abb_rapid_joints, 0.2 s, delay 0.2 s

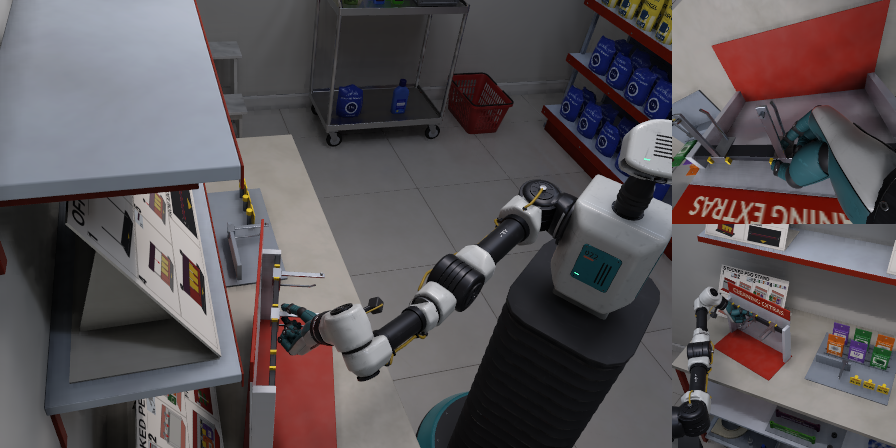R joints 81 6 20 -44 -96 -89, 610 -465 239, -17 -97 -15, 10 14 -99, 6, tips 15 32 124, 15 62 126, 7 43 70, -10 40 63, -22 39 57. Torso joints 316. Base. Camera 1289 66 1226, -64 -41 -65, -61 79 10
MoveAbsJ [81.4,6.0,20.3,-43.6,-96.5,-89.2], vmax, fine, tool0;
g_MoveTo 5.7;
Set_thumb [14.8,31.8,124.1];
Set_index [15.4,62.4,125.6];
Set_middle [6.8,42.6,70.0];
Set_ring [-9.9,40.1,62.7];
Set_little [-21.5,39.1,56.7];
Set_torso [316.4];
Set_base [0.0,0.0,0.0];

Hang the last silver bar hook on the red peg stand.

MoveAbsJ [80.4,2.9,23.1,-44.6,-99.8,-88.4], vmax, fine, tool0;
Set_thumb [14.8,31.6,124.1];
Set_index [15.4,61.9,125.6];
Set_middle [6.6,42.7,73.0];
Set_ring [-9.9,40.3,65.3];
Set_little [-21.6,39.1,59.8];
Set_base [0.1,0.1,0.0];
